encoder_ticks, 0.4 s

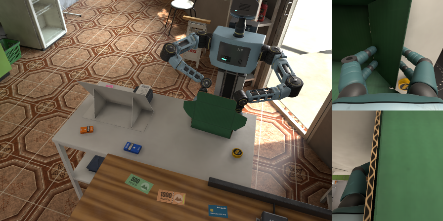R joints 91 35 -120 122 29 -72 16, 489 -99 886, 68 -1 -73, -2 100 -3, 5, tips 19 -11 129, 19 9 128, -19 9 129, -19 -12 130. L joints 81 37 -91 95 84 -82 -29, 488 126 903, 1 -5 -100, -5 100 -5, 45, tips 19 31 131, 19 -31 131, -19 -31 132, -19 31 131. Torso joints 702. Base. Camera 1630 185 2022, -67 -28 -68, -41 91 2
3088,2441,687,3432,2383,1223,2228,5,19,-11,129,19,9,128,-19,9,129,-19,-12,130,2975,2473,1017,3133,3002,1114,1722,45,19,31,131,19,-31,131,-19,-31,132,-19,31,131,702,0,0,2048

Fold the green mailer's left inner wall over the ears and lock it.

3079,2442,676,3433,2341,1219,2246,0,19,-3,126,19,-1,123,-19,-4,122,-19,3,123,2975,2509,982,3241,2859,1159,1807,39,19,24,131,19,-30,131,-19,-29,132,-19,24,131,702,0,0,2048
